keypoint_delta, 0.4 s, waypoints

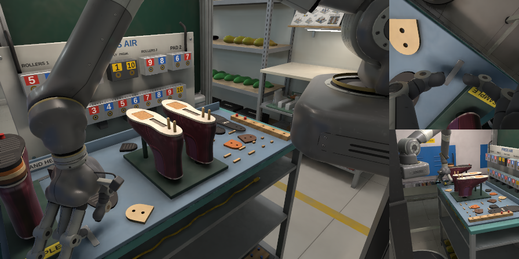R -240 431 414, 1 100 2, -30 2 -95, 29, tips 0 -27 157, 30 125 157, 0 25 160, -30 125 157. Base. Camera 479, -1 42 91, 100 2 0

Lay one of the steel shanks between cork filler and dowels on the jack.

R498511499497501502497500492t500500500i500499501m500499500r500500500 B500500500
